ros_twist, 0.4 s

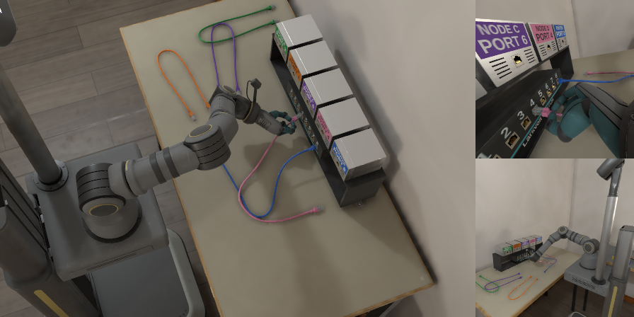R 611 127 853, 87 11 -49, 10 -99 -5, 0, tips 14 32 91, 16 47 93, 5 38 53. Base. Camera 133 -627 2351, 17 42 -89, 94 -35 2

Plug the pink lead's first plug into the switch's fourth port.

twist: {linear: {x: 0.001, y: -0.001, z: -0.005}, angular: {x: 0.00, y: 0.00, z: 0.00}}
gripper: {position: 0.000}
thumb: {thumb_x: 0.000, thumb_y: 0.000, thumb_z: 0.000}
index: {index_x: 0.000, index_y: 0.000, index_z: 0.000}
middle: {middle_x: 0.000, middle_y: 0.000, middle_z: 0.000}
cmd_vel: {linear: {x: 0.000, y: 0.000}, angular: {z: 0.000}}
